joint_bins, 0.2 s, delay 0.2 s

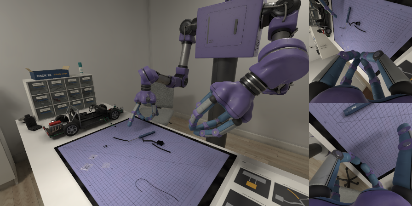R joints 3 4 104 49 -124 129, 519 -277 29, 13 2 -99, 10 -100 0, 9, tips 0 -14 163, 132 0 168, 0 14 164, -132 0 168. L joints 27 4 83 82 -115 20, 680 119 171, 21 -64 -74, -83 28 -47, 8, tips 0 14 179, 13 0 179, 0 -14 178, -13 0 179. Camera 1080 288 390, -72 -62 -31, -65 76 -3

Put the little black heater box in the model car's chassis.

109 133 144 113 168 112 0 128 128 128 128 128 128 128 128 128 128 128 128 128 128 128 128 128 128 11 128 128 128 128 128 128 128 128 128 128 128 128
